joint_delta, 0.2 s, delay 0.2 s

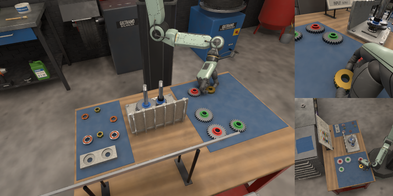R joints -78 3 89 -43 -92 127, 324 393 4, 26 31 -91, 74 -67 -1, 28, tips 21 24 131, 22 88 131, 8 52 80, -13 49 72. Torso joints 708. Base. Camera 1082 241 666, -68 -20 -70, -23 97 -6

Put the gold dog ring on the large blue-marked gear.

R513484576498473443485t501512497i502489497m500500497r500501497 B500500500
